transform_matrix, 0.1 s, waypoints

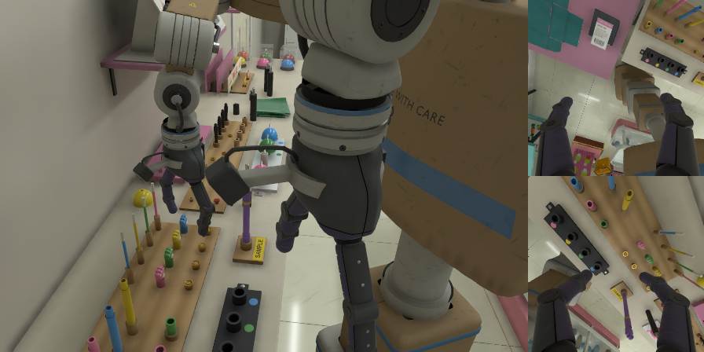R 395 -166 219, 0 0 -100, 46 -89 0, 70, tips 0 -44 146, 0 43 146. L 341 225 409, 0 0 -100, 0 -100 0, 126, tips 0 75 146, 0 -74 147. Base. Camera 471 448 677, -29 -81 -52, -95 32 3
right matrix: 0.890 0.455 0.005 0.395 0.455 -0.890 0.001 -0.166 0.005 0.001 -1.000 0.219; gripper: 0.070; thumb: 0.000 -0.044 0.146; index: 0.000 0.043 0.146
left matrix: 1.000 0.001 -0.002 0.341 0.001 -1.000 -0.001 0.225 -0.002 0.001 -1.000 0.409; gripper: 0.126; thumb: 0.000 0.075 0.146; index: 0.000 -0.074 0.147
base: 0.000 0.000 0.000

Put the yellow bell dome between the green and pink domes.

right matrix: 0.948 0.318 0.031 0.401 0.319 -0.947 -0.031 -0.208 0.019 0.039 -0.999 0.220; gripper: 0.071; index: 0.000 0.043 0.147
left matrix: 1.000 0.001 0.000 0.342 0.001 -1.000 0.000 0.226 0.000 0.000 -1.000 0.409
